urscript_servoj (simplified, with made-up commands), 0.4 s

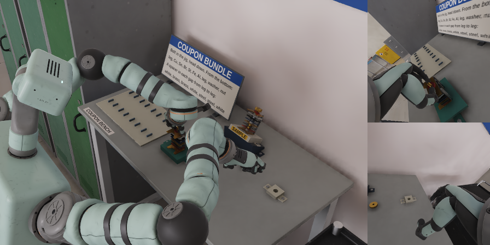R joints 147 92 -118 120 -132 85 -89, 569 -308 157, 29 24 -93, 65 -76 0, 35, tips 13 6 94, 12 72 94, 5 37 62. L joints 140 17 -116 67 -108 120 -63, 578 5 84, 20 1 -98, 1 -100 0, 7, tips 15 -25 90, 15 -51 92, 5 -37 57. Torso joints 121. Base. Camera -45 -854 937, 48 63 -61, 80 -60 0
right: servoj([2.5588, 1.6013, -2.0570, 2.0905, -2.3047, 1.4850, -1.5598])
right: rq_move(143)
right: set_thumb([0.013, 0.006, 0.094])
right: set_index([0.012, 0.072, 0.094])
right: set_middle([0.005, 0.037, 0.062])
left: servoj([2.4391, 0.2905, -2.0193, 1.1753, -1.8847, 2.0971, -1.0955])
left: rq_move(234)
left: set_thumb([0.015, -0.025, 0.090])
left: set_index([0.015, -0.051, 0.092])
left: set_middle([0.005, -0.037, 0.057])
set_torso([0.121])
set_base([0.000, 0.000, 0.0000])

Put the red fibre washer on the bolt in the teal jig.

right: rq_move(142)
right: set_thumb([0.013, 0.007, 0.094])
left: rq_move(210)
left: set_thumb([0.014, -0.019, 0.090])
left: set_index([0.014, -0.059, 0.091])
left: set_middle([0.005, -0.037, 0.059])
set_base([0.000, 0.000, -0.0001])
